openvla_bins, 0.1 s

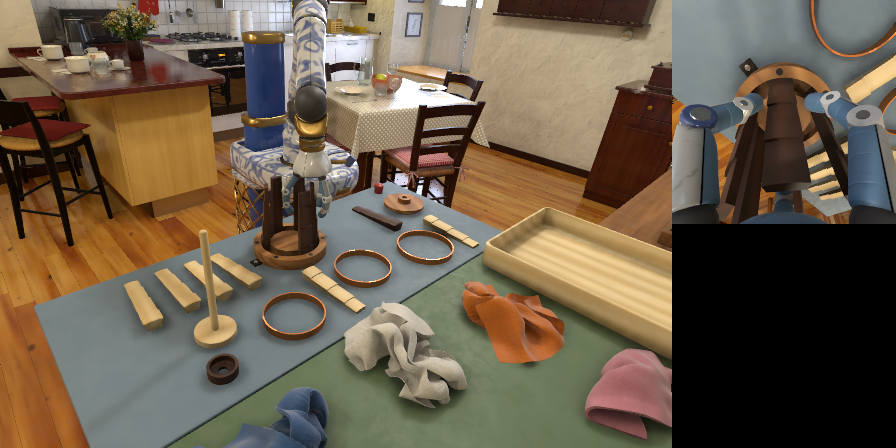R -54 -41 1052, 0 89 46, -39 42 -82, 65, tips 0 -32 147, 28 16 147, -50 29 147. Base. Camera 598, 4 -87 -49

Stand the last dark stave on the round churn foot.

128 115 121 128 128 128 117 128 128 128 128 128 128 128 128 128 128 128 128
